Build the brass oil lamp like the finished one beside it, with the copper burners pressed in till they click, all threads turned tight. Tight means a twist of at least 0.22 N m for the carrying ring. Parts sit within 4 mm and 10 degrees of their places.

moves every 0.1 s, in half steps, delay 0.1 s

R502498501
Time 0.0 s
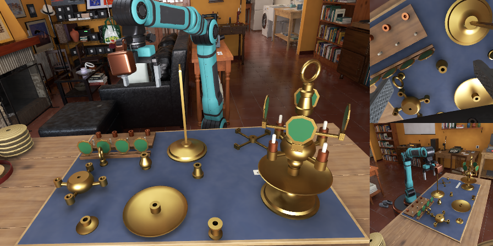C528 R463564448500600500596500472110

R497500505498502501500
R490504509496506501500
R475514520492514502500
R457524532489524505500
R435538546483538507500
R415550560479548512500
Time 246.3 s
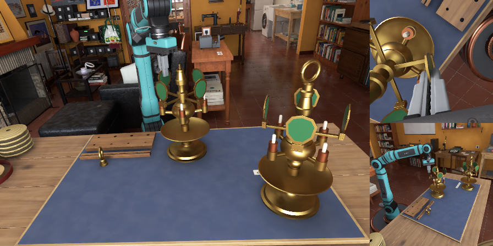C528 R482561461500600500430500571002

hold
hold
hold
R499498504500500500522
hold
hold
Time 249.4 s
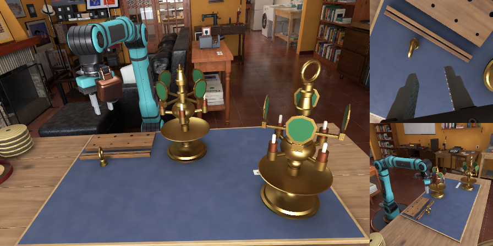C528 R428583437500600501578499562036

R450626470500576500500
R459614475500564500500
R472590484498546499500
R482566492497528501500
R490538498
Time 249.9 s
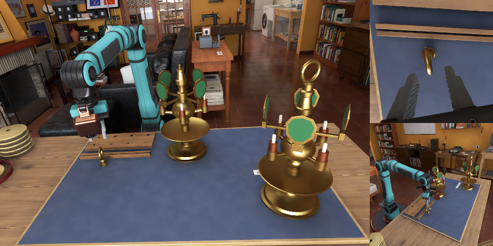C528 R420604431500600501597499525036

hold
R498506500500502500500
hold
hold
hold
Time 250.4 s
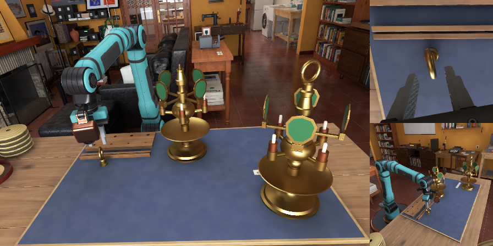C528 R419609431500600500598500519036

hold
hold
R502498502
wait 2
R502506502
R500516502
R500534502
R500548502
R500554502
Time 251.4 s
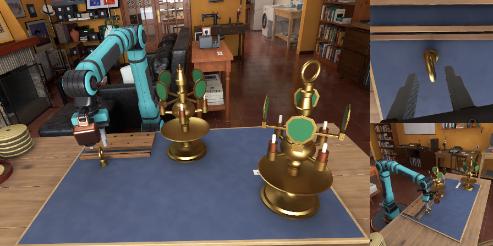C528 R419612431500600501598500519036

R500554502
R499546504
R499540504
R501532504
R502524502498498500500
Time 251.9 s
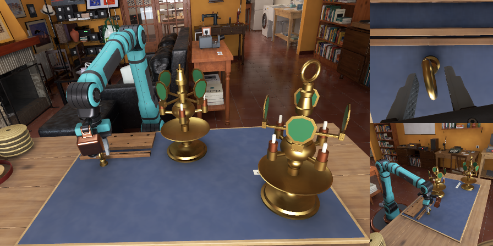C528 R419622431500600501598500519036

R502516502
hold
hold
R500498502500500500464
hold
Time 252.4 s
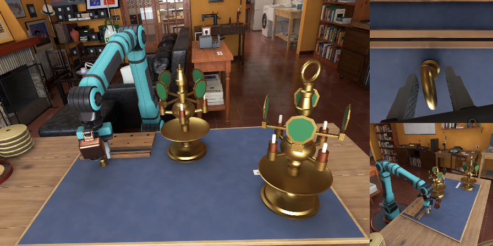C528 R419625431500600500598500520036

hold
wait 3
R500486502
R500472502
R501452504500498500500
R503434507500492500500
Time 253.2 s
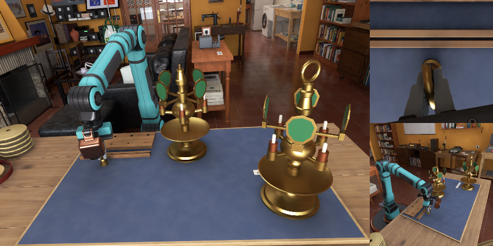C528 R419624431500600500598500520009

R511408515500476500500
R519384525500458500500
R529364536500438500500
R535350544500426500500
R539346549502418501500
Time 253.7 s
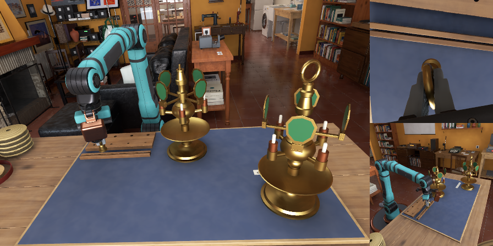C528 R421607433500600500593500536009

R542348550502414501500
R544354550505412503500
R545362549506412505500
R546374547507414510500
R547386547509416515500
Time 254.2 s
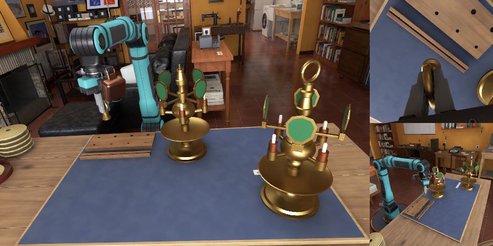C528 R429580442498600501561500579009

R548404546509418523500
R552418542509420529500
R564432533506420532500
R579438525503418530500
R602436514501416522500
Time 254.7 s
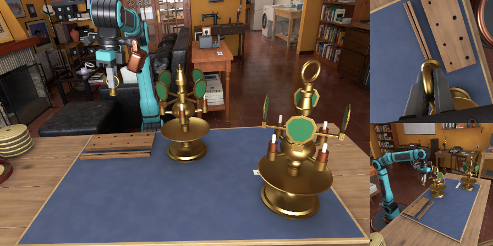C528 R438562450483599502512500599009

R622430503498416510500
R643422492502416496500
R657418484505418485500
R665416479511420478500
R666418477516424474500
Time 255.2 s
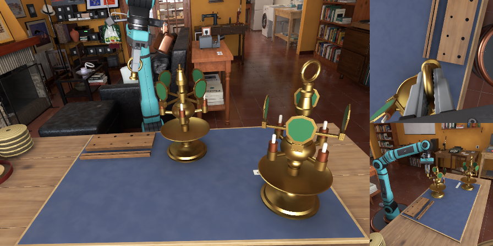C528 R458551450477597492464499593009

R659426477520428474500
R646438480519436477500
R618460484519448482500
R589480490514460486500
R555500494
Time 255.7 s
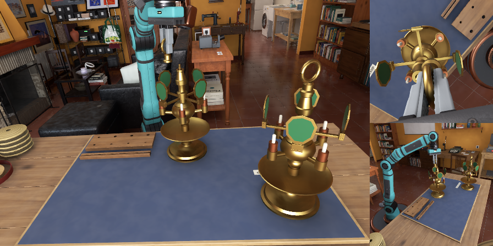C528 R490537446496600496423499563009

R529512499
R511514502
R502508503502498499500
hold
hold
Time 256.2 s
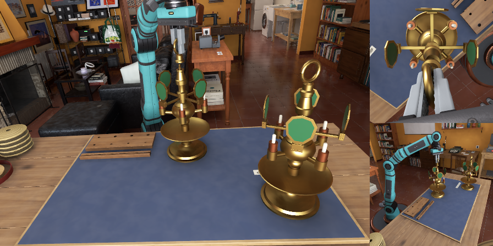C528 R497538445500600500416500555009

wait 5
R496496505
hold
hold
hold
hold
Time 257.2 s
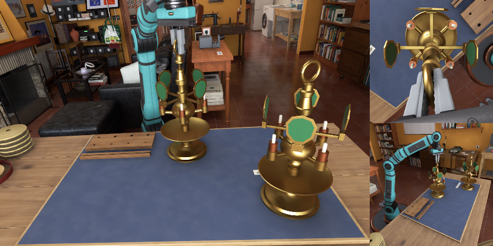C528 R497538445500600500416499555009

R498500504
R498502504
R498508504
R498512504
R498516504
R499518503
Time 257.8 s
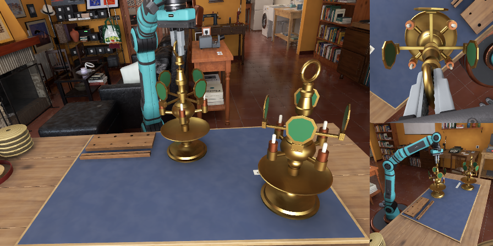C528 R496540445500600500416499555009

R499516503
R499512503
hold
hold
hold
